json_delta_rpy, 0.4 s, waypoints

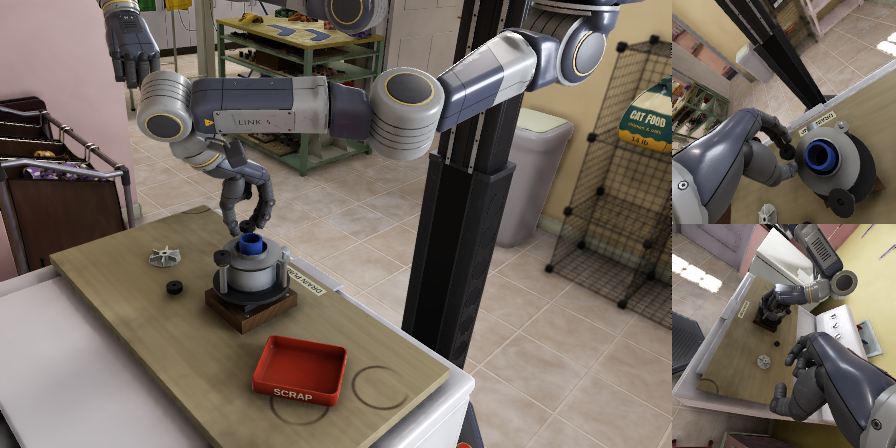R 480 -326 273, 0 0 -100, 22 98 0, 16, tips 17 25 107, 17 68 108, 6 43 74, -10 40 66, -22 39 60. L 478 -46 143, -1 -1 -100, 100 6 -1, 28, tips 15 -25 125, 23 -68 125, 6 -68 125, -10 -40 66, -21 -39 60. Base. Camera 913 550 567, -64 -59 -49, -71 70 7

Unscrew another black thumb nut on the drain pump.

{"right": {"position": {"x": -0.4, "y": -0.7, "z": -0.1}, "thumb": {"thumb_x": 0.0, "thumb_y": -0.6, "thumb_z": 0.0}, "index": {"index_x": -0.2, "index_y": -0.1, "index_z": 0.2}, "middle": {"middle_x": 0.0, "middle_y": -0.2, "middle_z": 0.2}, "ring": {"ring_x": -0.8, "ring_y": 0.0, "ring_z": 0.1}, "little": {"little_x": 0.6, "little_y": -0.3, "little_z": 0.2}}, "left": {"position": {"x": -1.4, "y": 0.3, "z": -0.7}, "rotation": {"roll": 0.2, "pitch": -0.2, "yaw": 29.6}, "grip": 0.05, "thumb": {"thumb_x": 0.0, "thumb_y": -7.4, "thumb_z": 0.0}, "index": {"index_x": 0.0, "index_y": 4.9, "index_z": 0.5}, "middle": {"middle_x": 0.0, "middle_y": 6.8, "middle_z": 0.1}, "ring": {"ring_x": 0.0, "ring_y": -0.1, "ring_z": 0.0}, "little": {"little_x": 0.2, "little_y": 0.1, "little_z": 0.0}}, "base": {"forward": -0.2, "left": -0.2, "turn_left": 0.0}}
